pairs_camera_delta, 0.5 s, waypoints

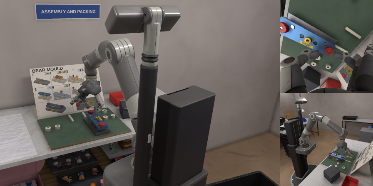R -274 90 1632, -6 92 38, -83 -25 49, 39, tips 0 -32 158, 30 124 158, 0 30 160, -30 117 164. Base. Camera 812, 6 -92 -38

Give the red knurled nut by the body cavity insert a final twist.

position x=-5 y=+1 z=+9 rotation rx=+0.8 ry=-6.9 rz=-2.6 grip=-1 thumb thumb_x=+0 thumb_y=+0 thumb_z=+0 index index_x=+0 index_y=+2 index_z=-1 middle middle_x=+0 middle_y=+0 middle_z=+0 ring ring_x=+0 ring_y=+6 ring_z=-4 | base forward=+0 left=+0 turn_left=+0.0
